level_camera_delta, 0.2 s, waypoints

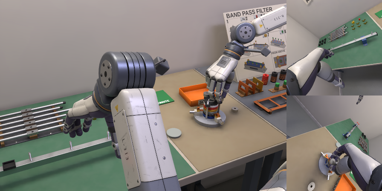R 261 571 972, 0 100 0, -75 0 -66, 19, tips 15 28 125, 24 63 126, 6 62 125, -10 40 66, -22 39 59. L -91 424 544, 0 100 0, 72 0 -70, 96, tips 15 12 123, 21 -106 124, 4 -106 125, -13 -107 122, -28 -104 102. Base. Camera 665, 0 50 86, 100 1 0

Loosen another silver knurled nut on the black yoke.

R500500500500497499485t500502499i500498500m500496500r500500500l500500500 B500500500
